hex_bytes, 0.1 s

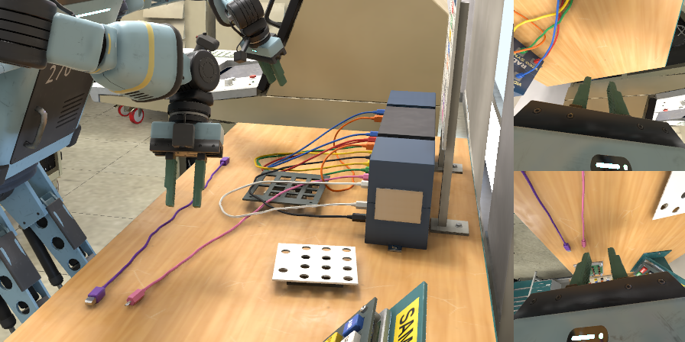R -114 397 1007, -4 87 -50, 100 0 -9, 32. L 52 352 1736, 38 87 32, -65 0 76, 31. Base. Camera 528, 0 33 94, 100 0 0

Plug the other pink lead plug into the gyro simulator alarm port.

7847808A18718018C3B68800800800800800800B8E800800800
